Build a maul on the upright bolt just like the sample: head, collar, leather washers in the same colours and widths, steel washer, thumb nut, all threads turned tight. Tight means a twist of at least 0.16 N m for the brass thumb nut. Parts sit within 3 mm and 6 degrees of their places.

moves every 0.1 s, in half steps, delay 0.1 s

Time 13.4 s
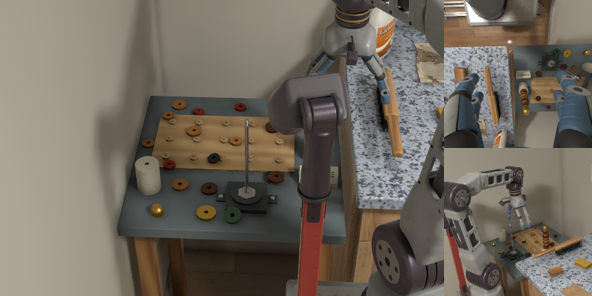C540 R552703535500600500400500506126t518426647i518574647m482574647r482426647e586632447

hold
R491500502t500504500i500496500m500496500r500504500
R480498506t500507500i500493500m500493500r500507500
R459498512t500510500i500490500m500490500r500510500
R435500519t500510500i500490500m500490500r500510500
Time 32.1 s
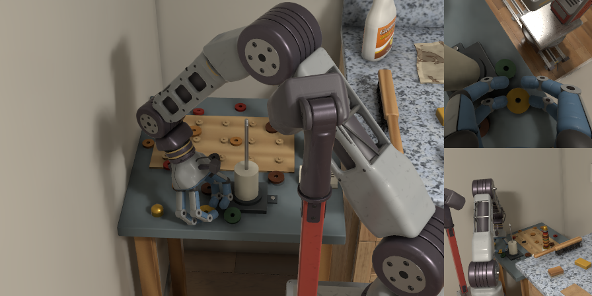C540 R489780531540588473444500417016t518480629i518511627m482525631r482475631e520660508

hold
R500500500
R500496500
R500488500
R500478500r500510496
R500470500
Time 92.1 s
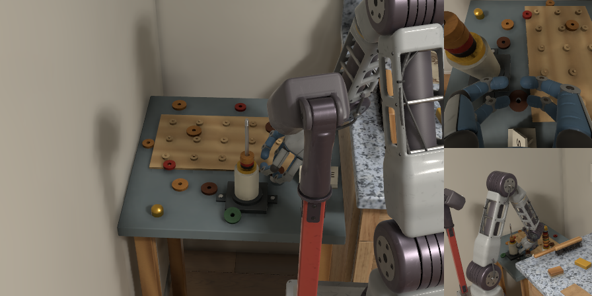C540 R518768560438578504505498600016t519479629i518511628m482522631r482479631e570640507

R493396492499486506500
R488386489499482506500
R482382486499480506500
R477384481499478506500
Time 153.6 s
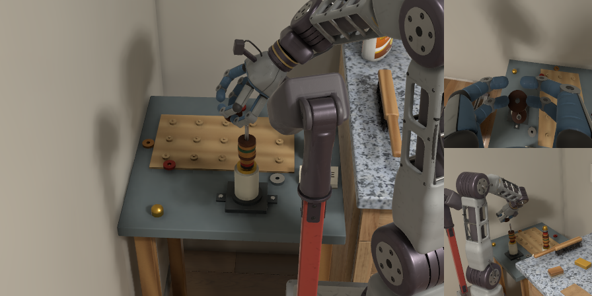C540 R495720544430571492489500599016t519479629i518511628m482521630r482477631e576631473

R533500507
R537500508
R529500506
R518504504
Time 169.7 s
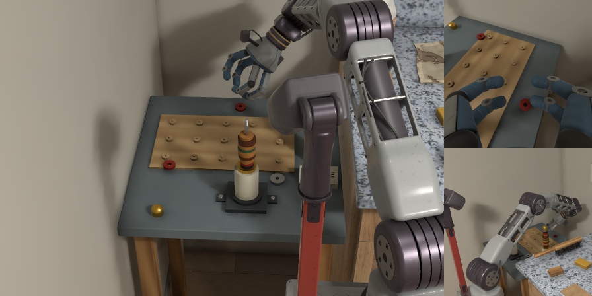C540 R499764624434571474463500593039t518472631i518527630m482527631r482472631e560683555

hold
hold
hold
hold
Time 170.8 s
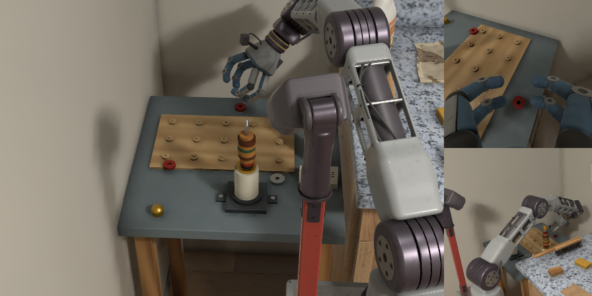C540 R499769627434571474464500593039t518472631i518527630m482527631r482472631e560688558

R500540498
R500530500t500503500i500498500m500498500r500502500
R500520502t500506500i500495500m500495500r500505500
R500512502t500509500i500492500m500492500r500508500
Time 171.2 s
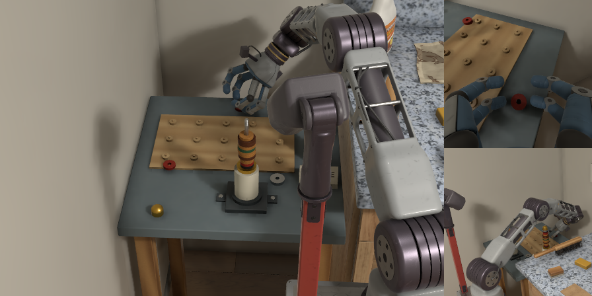C540 R499777627434571474464500593037t518474631i518527630m482527631r482473631e559692560

R500506500t500511500i500490500m500489500r500511500
Ri500488500m500488500r500512500
Rt500506500i500495500m500498500r500502500
Rt500504499i500495500m500501499r500499499
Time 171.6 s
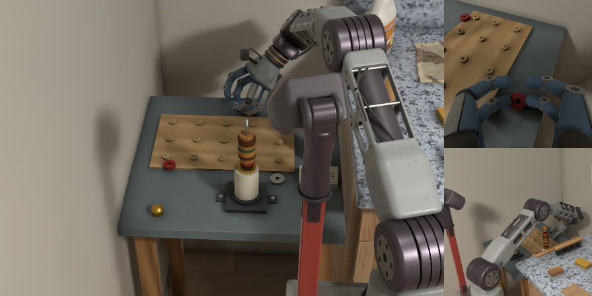C540 R499778627434571475464500593015t518485631i518515631m482519632r482481632e559692560

Rt500495499i500499499m500496498r500504498
Rt500496498i500496497m500492496r500508496
Rt500498498i500495497m500489496r500511496
R500498500
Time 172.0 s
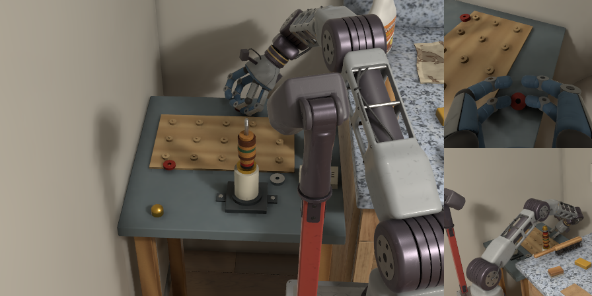C540 R499778627434571475464500593014t518483630i518513630m482519631r482481631e559692560

R500492500
R500482500
R500472500m500491496
R500462490500496500500
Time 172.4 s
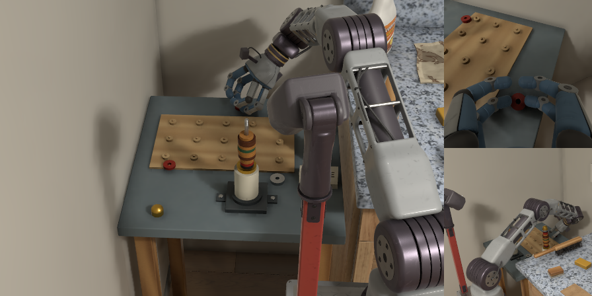C540 R499776627434571474464500593009t518484628i518509628m482518631r482482631e559691559

R500454471500492500500
R501448447500484500500
R503440427500476500500
R503436417500472500500
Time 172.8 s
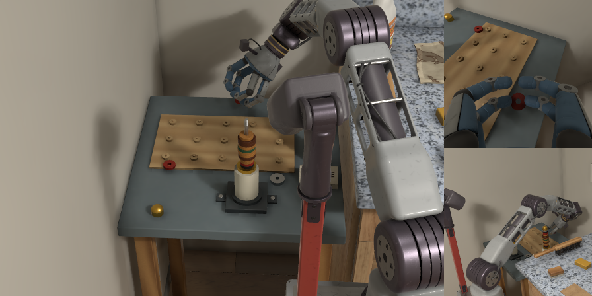C540 R499768621435571471459500591008t518484628i518509628m482518631r482482631e559684556

R502434413498470500500
R504436411498468498500
R503438409498468498500
R503438409500468500500
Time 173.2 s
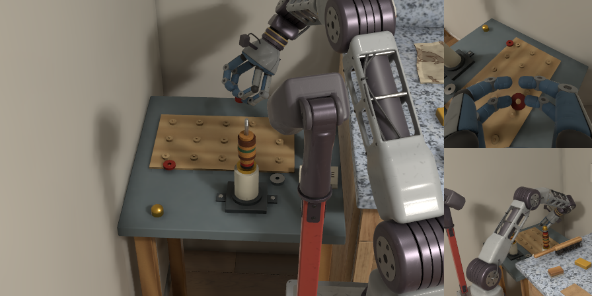C540 R500754601444571457439500579008t518484628i518509628m482518631r482482631e558668544

R503440409500470500500
R503438409498470500500
R505440407498468500500
R505442409498468500500
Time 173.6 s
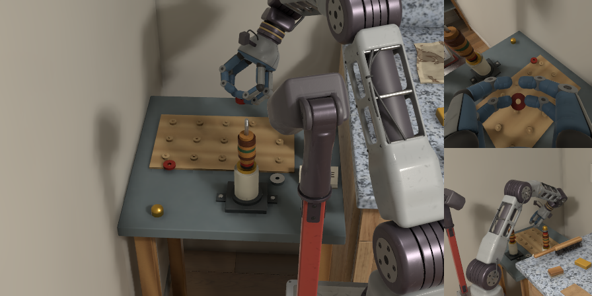C540 R501741582454571446424500565008t518484628i518509628m482518631r482482631e557657532

R503444407500468500500
R503444407500470500500
R504444405498470500500
R504446405498470500500
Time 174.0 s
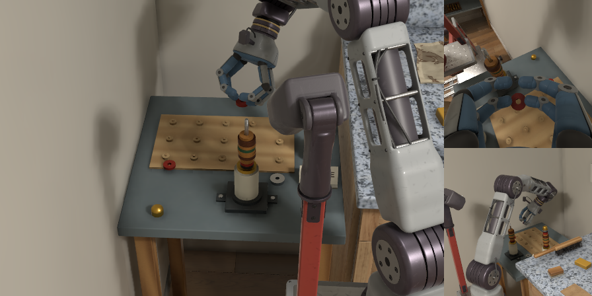C540 R502730563466571438412499547008t518484628i518509628m482518631r482482631e557648519

R504450405498468500500
R503456407500472500500
R503468415500478500500
R503482429498484500500
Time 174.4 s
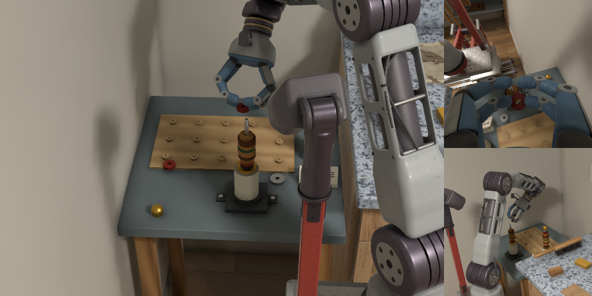C540 R503721546478571433405500530008t518484628i518509628m482518631r482482631e557643509

R501500455
R501510478
hold
hold
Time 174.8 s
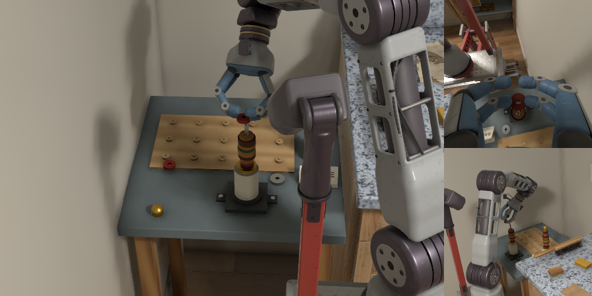C540 R504720535483571431403500523008t518484628i518509628m482518631r482482631e558640503

hold
hold
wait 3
R501500513
R505500524
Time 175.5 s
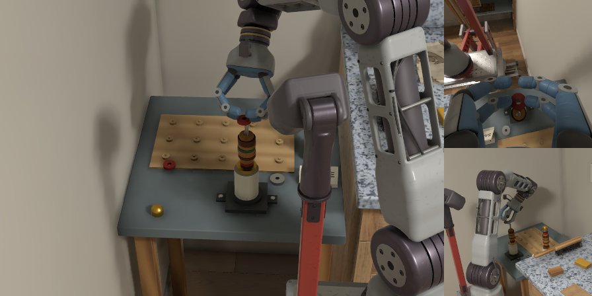C540 R504720536483571431403500523008t518484628i518509628m482518631r482482631e558640503

R506502528
R506502522
R503504513
R501508504
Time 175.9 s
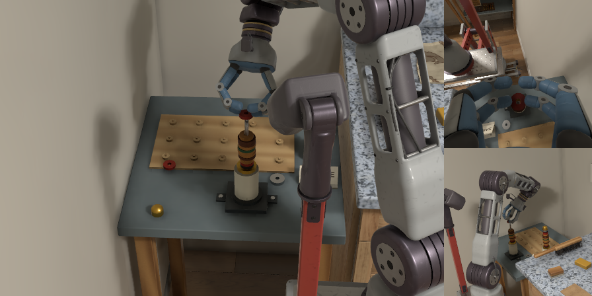C540 R505720540483570431403500524008t518484628i518509628m482518631r482482631e558641506

R500512500
R500514500
R500516500
R500516500
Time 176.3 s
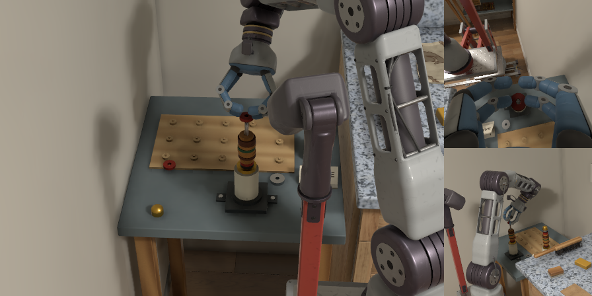C540 R505723541483570431403500523008t518484628i518509628m482518631r482482631e557642507

R500518500
R500520500
R500524500
R500524500
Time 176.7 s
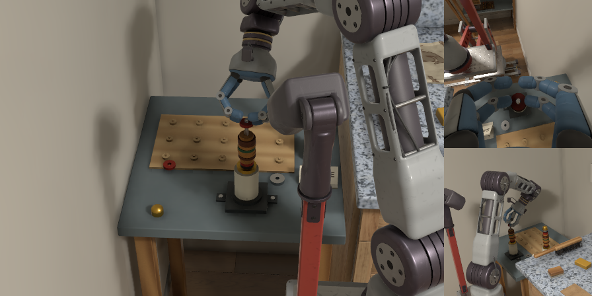C540 R505727541483570431403500524008t518484628i518509628m482518631r482482631e557642509

R500524500
R500522500t500499500r500509496
R500516500t500497501i500504501m500496497r500505497
R500510500t500492502i500513503m500503499r500497499
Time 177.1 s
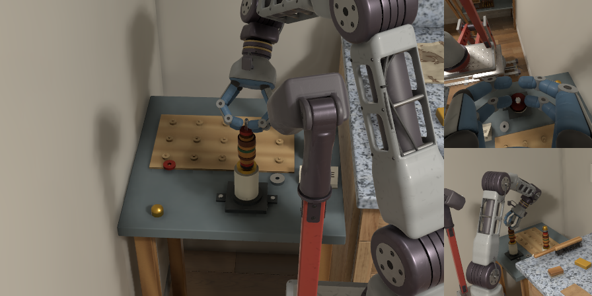C540 R505731541483570431403500523010t518483628i518509628m482518631r482482631e556643510

R500506500t500489503i500518503m500509500r500491500
Rm500510500r500490500
hold
Rt500498500i500504500m500503500r500497500
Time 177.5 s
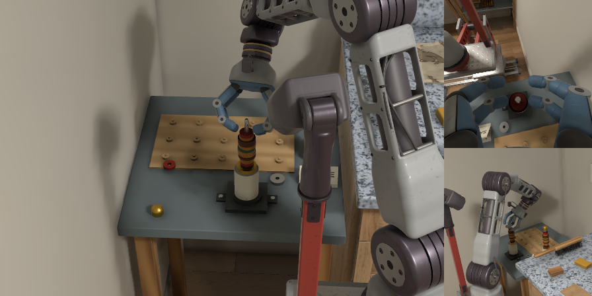C540 R505732541483570431403500523036t518473631i518525631m482526631r482474631e556643510

hold
R500496500t500500499
R502490500
R502480500
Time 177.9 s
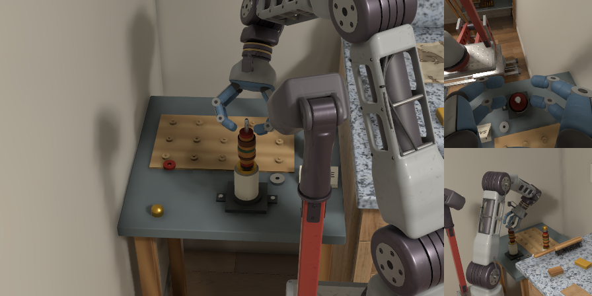C540 R506731541483571431403500524039t518472631i518527631m482527631r482473631e556643510

R500470500
R496468520
R489476555500498500500
R468500573
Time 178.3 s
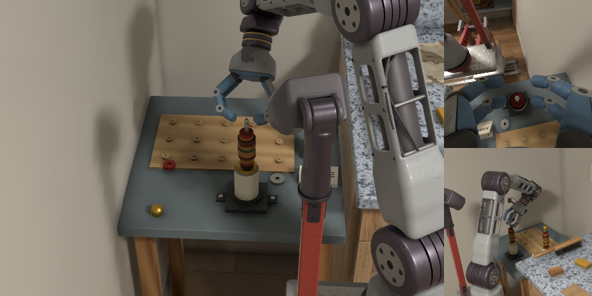C540 R505726545484571431403500523039t518472630i518527631m482527631r482473631e556644511

R436526564500496500500
R411550545500496500500
R405566533500494500500
R408574528
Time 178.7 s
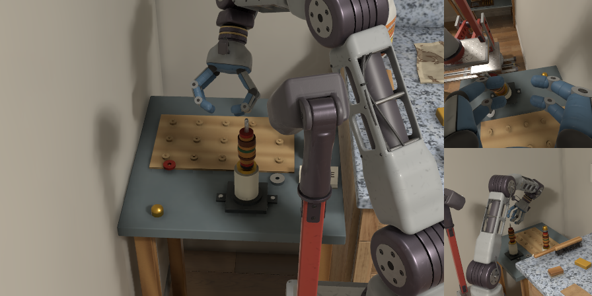C540 R489734556486571431402500520039t518472630i518527631m482527631r482473631e544655524

R413580527500496500500
R417584528502496500500
R422588531502496502500
R428582530500496502500
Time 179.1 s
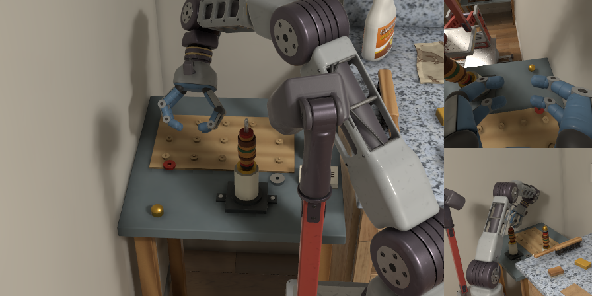C540 R474748561489571430401501517039t518472630i518527631m482527631r482473631e534667532

R439578530
R452560523
R470542516502500500500
R484522509
